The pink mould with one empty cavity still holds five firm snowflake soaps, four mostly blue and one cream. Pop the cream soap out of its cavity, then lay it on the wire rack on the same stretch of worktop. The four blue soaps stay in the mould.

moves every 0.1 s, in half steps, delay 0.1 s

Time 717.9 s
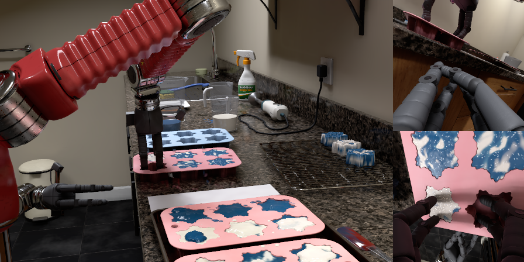C513 R466584549497597524515524404067t518459647i518541647m482540647r482458647e498490467 L433603542592483465461465415000t518478639i518467658m482491656r482509656e304590586

R441498480e502508512 L520506501505496468500t500489491
R443498480m500503500e498504516 L520506501505496468500t500491492i500512498
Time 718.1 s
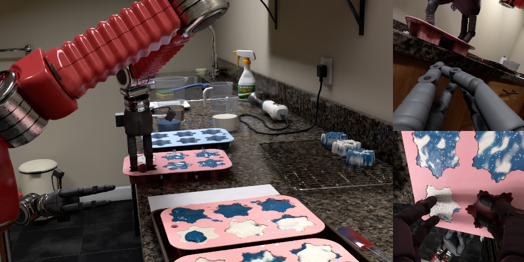C513 R460584547497597524514524404067t518459647i518541647m482541647r482458647e497490468 L435604542590472466458471414000t518478639i518469658m482491656r482509656e308592584

R447498482e491494520 L520506501503496468500t500490491i500514498e553524482
R454498485e489490518 L520504501503496468500t500491492e561520484
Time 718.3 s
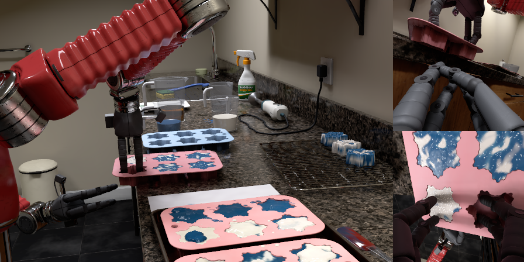C513 R452584544497597524514524404067t518459647i518541647m482542647r482458647e497490471 L438605542586460467456479413000t518477638i518469657m482491656r482509656e316596582

R466494489m500502500e492490514 L524502501503496468500t500491492i500516498e565518482
R484478494498502502500 L522502501503496470500t500490491i500513500e565516480
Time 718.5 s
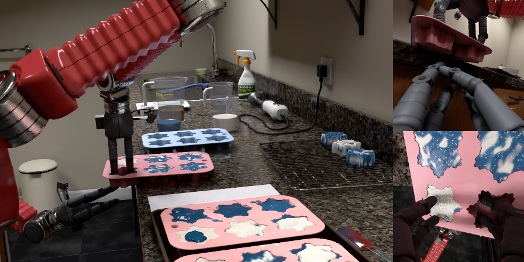C513 R449584543497597524514524404067t518459647i518541647m482542647r482458647e496489472 L439605542582453467456484412000t518476638i518469657m482491656r482509656e319597581

R496462500494502504500 L520500501503496472500t500492492i500516499e565510482
R502458508486502512500 L518498501503496476500i500514500e557508482
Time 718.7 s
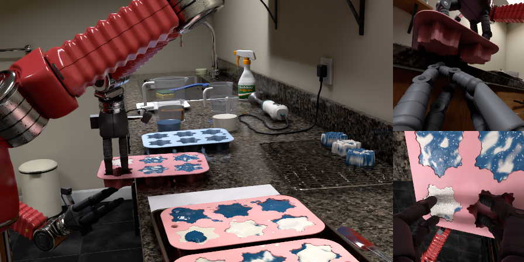C513 R447581543496597523513523404067t518459647i518541647m482543647r482458647e495487471 L442605542575442468455491411000t518476638i518468657m482491656r482509656e330599578

R504466514477502517500m500499500 L516498498503498480500t500490490e547510479
R505478524473500521500 L512498500502498484500t500489491i500514499e536508485
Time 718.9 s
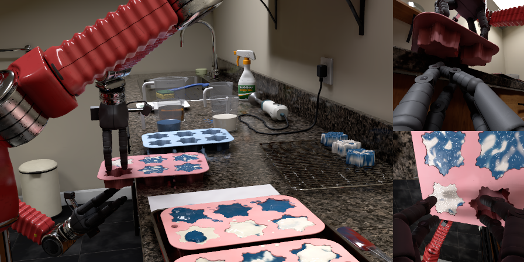C513 R447578543493598519512520403067t518459647i518541647m482544647r482458647e495487471 L444605542571437468456495410000t518477639i518469658m482491656r482509656e333600577

R503486530473500521500m500498500 L508498500502498488500t500491493i500515498e530502493
R501494532479502517500 Li500512499
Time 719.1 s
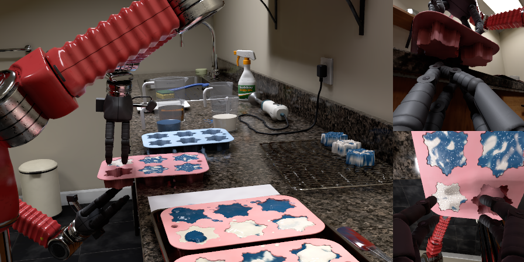C513 R447576546484598507511509401067t518459647i518541647m482543647r482458647e496491476 L445605542567433468456499410000t518477639i518468658m482491656r482509656e338600575

R501498530486502512500m500499500e507540536 Lt500490492i500514498
R501500518492500506500e509538522 Lt500491492
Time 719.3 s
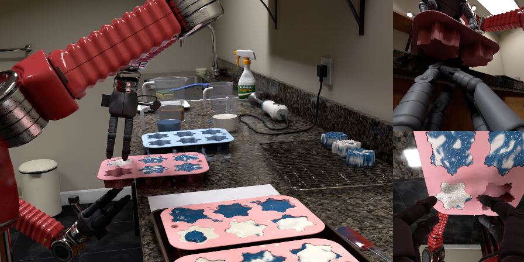C513 R448575549478598500510502400067t518459647i518541647m482542647r482458647e496494480 L445605543566432468456500410000t518477639i518468657m482491656r482509656e339600575

Lt500490491
Li500516499
